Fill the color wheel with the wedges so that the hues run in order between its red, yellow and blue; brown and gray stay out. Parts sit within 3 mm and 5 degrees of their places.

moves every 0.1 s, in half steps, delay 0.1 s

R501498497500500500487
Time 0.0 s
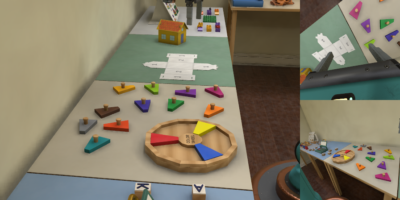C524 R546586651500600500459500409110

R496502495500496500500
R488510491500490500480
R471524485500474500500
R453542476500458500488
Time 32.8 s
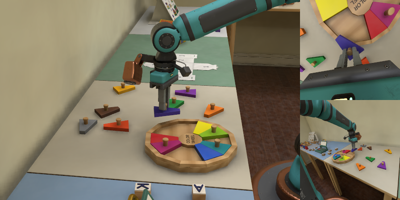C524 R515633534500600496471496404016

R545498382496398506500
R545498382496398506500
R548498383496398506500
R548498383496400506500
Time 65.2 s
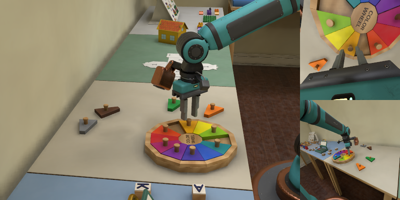C524 R533636539500600500419500441034

R581484628500504500500
R590498640500504500500
R590506642500504500500
R581520628502504499500
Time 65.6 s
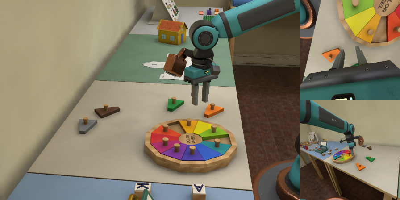C524 R546633559500600499418499443034

R570532609502504499500
R547542573
R527542539
R509532514
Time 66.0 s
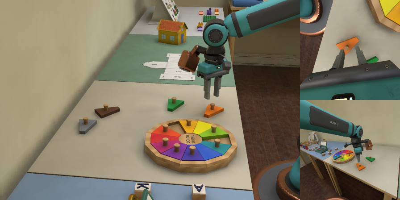C524 R557639576500600499417499445034

R503518503
hold
R502502499
R502500499
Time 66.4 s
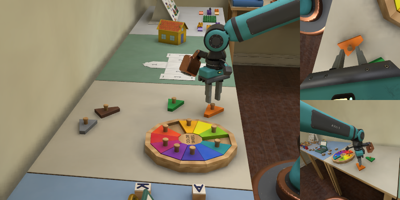C524 R558642577500600500417500445034

hold
hold
R502510499
R502522499
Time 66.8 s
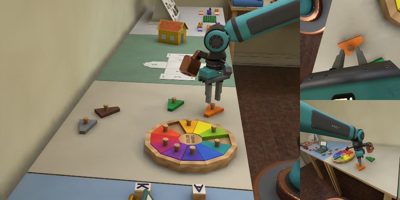C524 R558643577500600500417500445034

R502534499
R502534499
R500526500
R503516501501500502466
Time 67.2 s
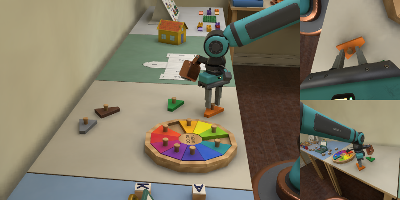C524 R558648577500600500417500445034

hold
R502500499
R502500499500500500500
R500496500
R502474499
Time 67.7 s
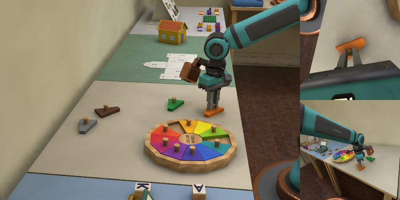C524 R558649577500600500417500445016

R499448498
R495422491500494500500
R484412478503484501500
R458426447503464501500
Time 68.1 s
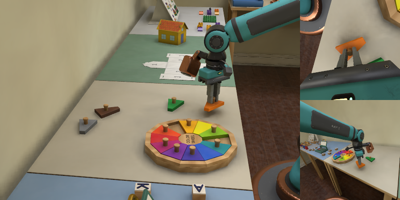C524 R556637575499600501420500440016

R433450418504444501500
R412476395506428500500
R405490387506420500500
R403496382504418501500
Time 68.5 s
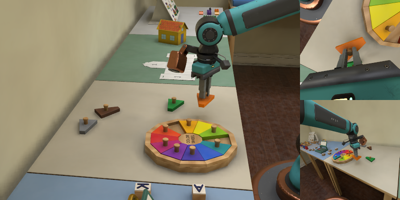C524 R542632559499600505450503413016

R404498383504418501500
R407500387504422501500
R414502395504428499500
R431512414502442499500
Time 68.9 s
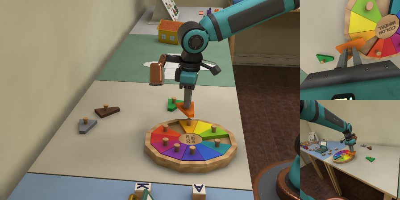C524 R528632542497600507488506401016

R448524438501456497500
R470530464
R488532483500488500500
R499522496
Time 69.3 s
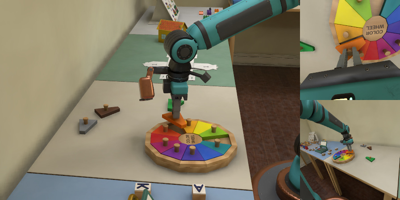C524 R520637534497600507507507401016

R503512501
hold
hold
hold
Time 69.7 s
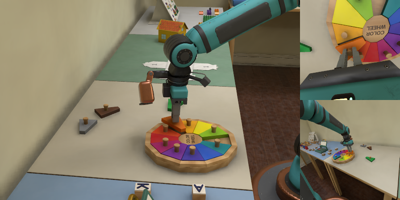C524 R520639534497600507508507401016

hold
hold
R503498501
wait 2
R503500501498500501500
R503504501
R504508501
R504508499
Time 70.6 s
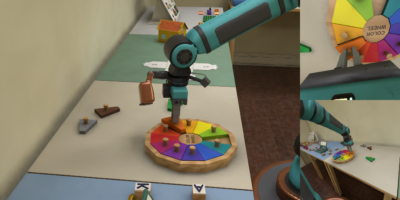C524 R521640534496600506508506401016

R505510496
R505510496
R504510499498500501500
R503510501495500498500
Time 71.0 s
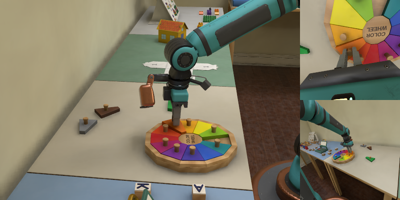C524 R521642533496600506508506401016

R501510502490500497500
R501510502490500495500
R501506502490500495500
hold
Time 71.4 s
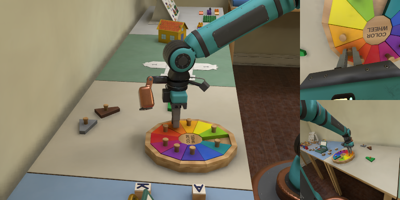C524 R521644533499600501508501400016

hold
R503500501
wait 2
R503500501500500500518
hold
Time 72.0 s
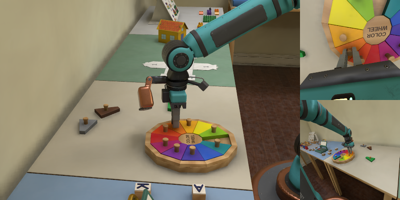C524 R521644534499600500508500400016

hold
hold
R503480501
R503450501
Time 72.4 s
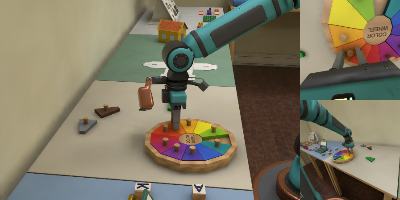C524 R521644534500600500508500400034

R502432518
R505434549
R505456592500498500500
R505478628500496500500
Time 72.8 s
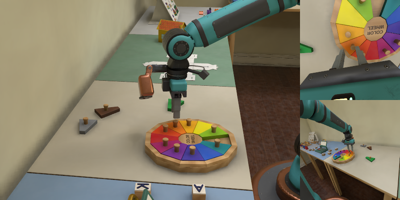C524 R521634540499600500508500400034

R506490650
R508496661502496499500
R507500665502496499500
R507504665502494499500
